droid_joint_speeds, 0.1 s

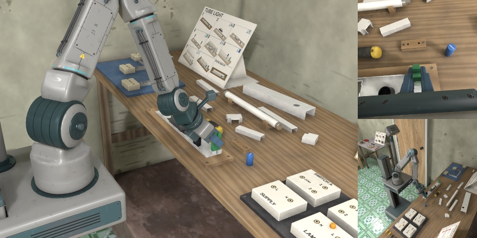R joints -37 35 -39 141 158 36 37, 527 4 903, 68 -2 -73, -4 -100 -1, 12. Torso joints 537. Base. Camera -136 -902 1528, 45 78 -44, 87 -50 1

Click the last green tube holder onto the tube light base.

[0.00, 0.00, 0.00, -0.01, 0.00, -0.02, 0.00, 0.75, 0.000, 0.000, 0.000, 0.00]
